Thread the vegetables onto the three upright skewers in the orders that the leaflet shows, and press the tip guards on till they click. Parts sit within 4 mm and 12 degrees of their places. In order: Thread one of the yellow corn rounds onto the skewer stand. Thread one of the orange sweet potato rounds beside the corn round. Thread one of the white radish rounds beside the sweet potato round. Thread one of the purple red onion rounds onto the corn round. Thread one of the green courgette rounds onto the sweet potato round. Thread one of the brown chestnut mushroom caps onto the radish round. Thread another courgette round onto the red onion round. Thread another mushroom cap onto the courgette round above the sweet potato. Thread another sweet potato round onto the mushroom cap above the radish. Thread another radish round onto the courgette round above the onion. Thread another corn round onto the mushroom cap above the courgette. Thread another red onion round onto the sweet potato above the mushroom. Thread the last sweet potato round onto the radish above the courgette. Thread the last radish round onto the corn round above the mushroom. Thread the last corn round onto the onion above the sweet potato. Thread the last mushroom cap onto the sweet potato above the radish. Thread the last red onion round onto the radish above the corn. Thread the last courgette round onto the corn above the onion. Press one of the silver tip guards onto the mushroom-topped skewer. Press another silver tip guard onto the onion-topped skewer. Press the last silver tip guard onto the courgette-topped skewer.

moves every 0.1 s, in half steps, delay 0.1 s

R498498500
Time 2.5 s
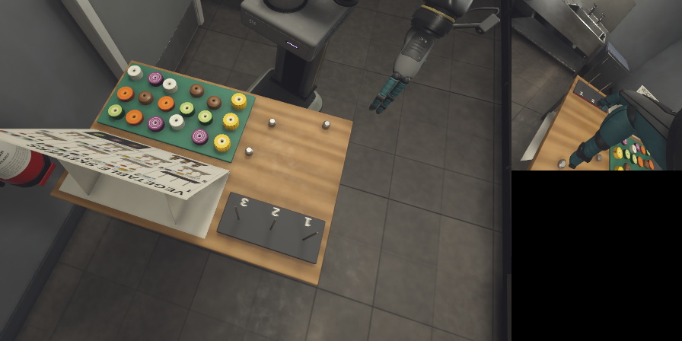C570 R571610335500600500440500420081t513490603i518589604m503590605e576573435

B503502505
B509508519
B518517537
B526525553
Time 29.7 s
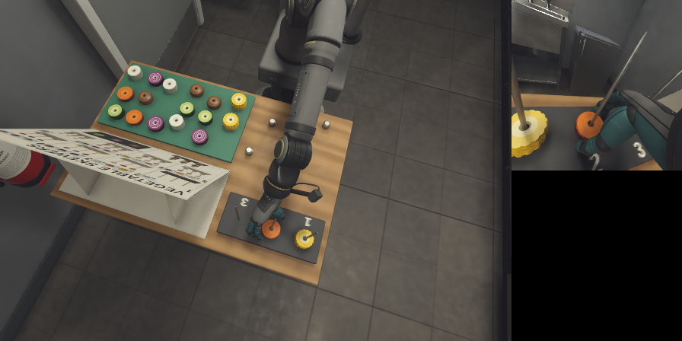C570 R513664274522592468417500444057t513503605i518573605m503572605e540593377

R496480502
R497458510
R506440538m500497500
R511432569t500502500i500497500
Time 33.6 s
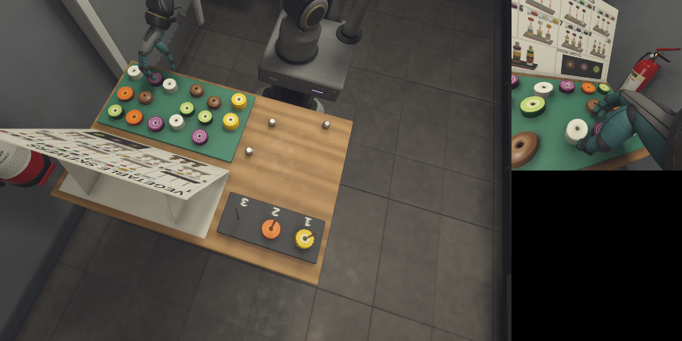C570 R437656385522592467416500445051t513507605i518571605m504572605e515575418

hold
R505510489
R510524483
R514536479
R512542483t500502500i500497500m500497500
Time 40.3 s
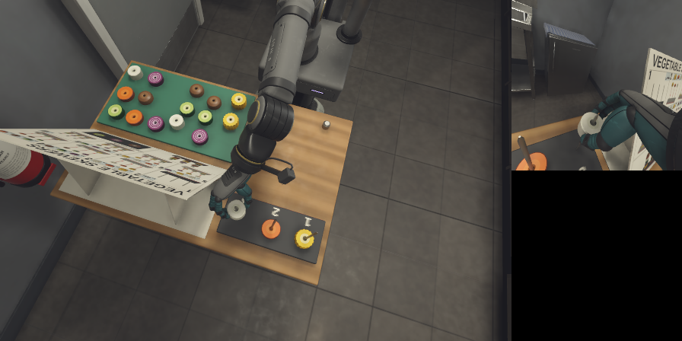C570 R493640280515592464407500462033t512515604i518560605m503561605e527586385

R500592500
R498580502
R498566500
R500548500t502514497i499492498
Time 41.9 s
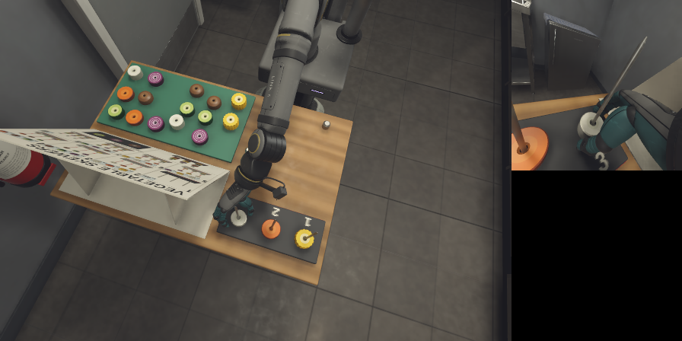C570 R493664280515592464407500462052t513507605i518571605m503572606e528591379

R507458513
R517452547
R528460584t500497500i500504500m500503500
R537474611500506500500
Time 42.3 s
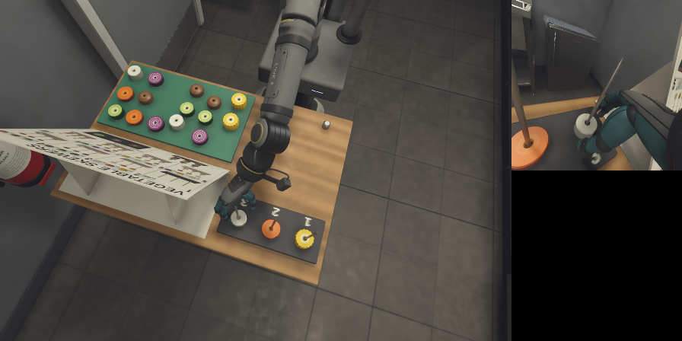C570 R495657285515592464407500462052t513507605i518571605m503572606e530587383

R540484619500514500500
R540490619500526500500
R535492615502536500500
R521492615502544500500
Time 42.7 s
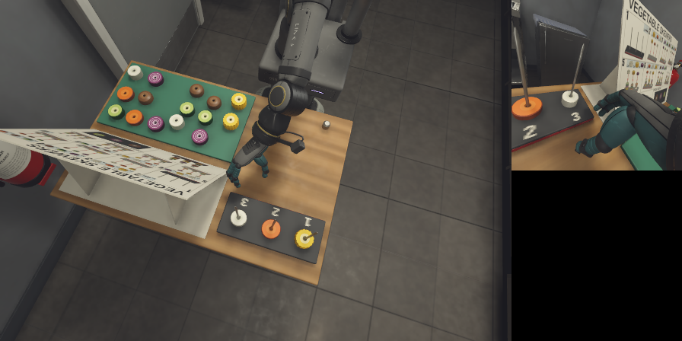C570 R502654306511592462404499472058t513504605i518575605m503574606e537576398

R499492611502546500500
R461494598502546500500
R430496583502546500500
R408498565502546498500
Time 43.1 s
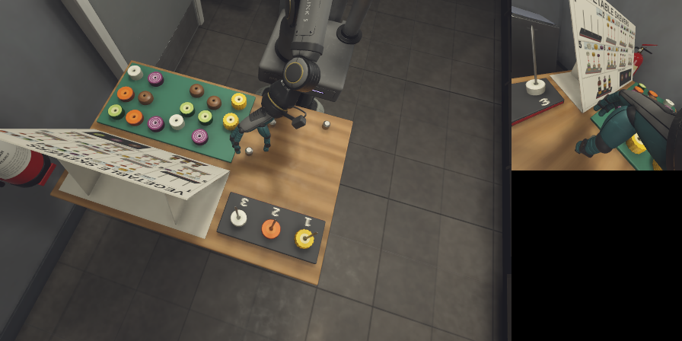C570 R500653324500592460400500499058t513504605i518575605m503574606e539571411

R399500556502546500500
R396504550502546500500
R396508548500544500500
R404512543500538500500
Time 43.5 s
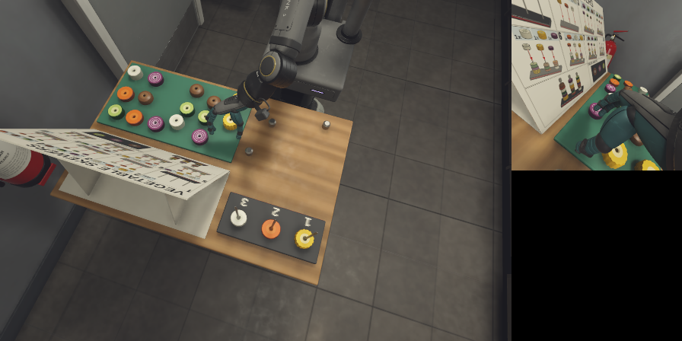C570 R482653335490592462404500527058t513504605i518575605m503574606e537571412

R415514538500530500500
R438514528500518502500
R460510518
hold
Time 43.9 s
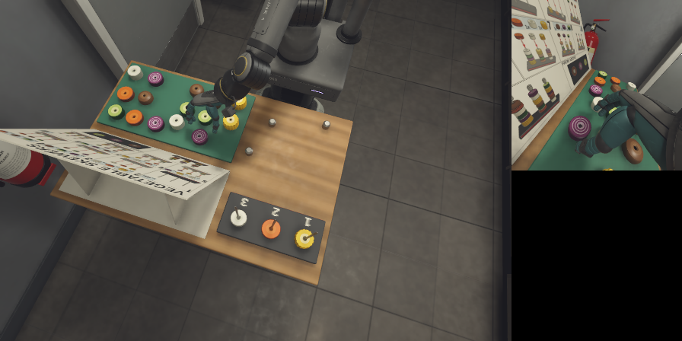C570 R468655342483592464410500543058t513504605i518575605m503574606e535573407

R492502503
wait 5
R500500498
hold
hold
hold
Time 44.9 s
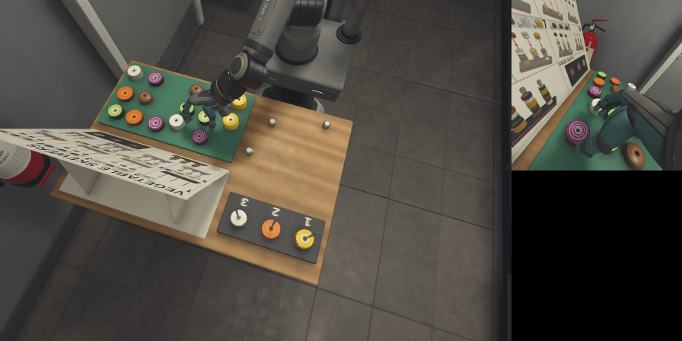C570 R466656342483592464410500543058t513504605i518575605m503574606e535573406

R495512492
R492526485
R490538479
R492542481t500502500i500497500m500497500
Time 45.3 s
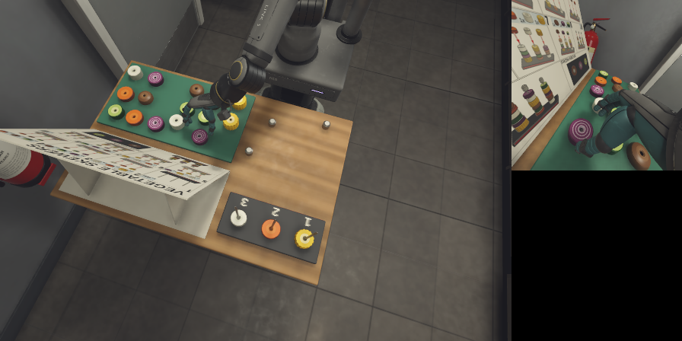C570 R466659340483592465410500543058t513504605i518575605m503574606e534574404

R493538489t500505500i500495500m500495500
R497532494
R498518498t500504500i500495500m500495500
R500508500t500504500i500495500m500495500
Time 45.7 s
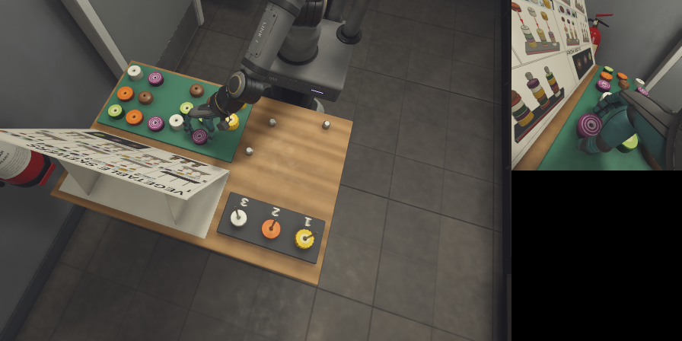C570 R465665338483592465410500543051t513508605i518571605m503570606e534576398

Rt500504500i500495500m500494500
Rt500504500i500495500m500494500
Rt500499500i499500500m500494500
Rt500503500i499499500m500499500
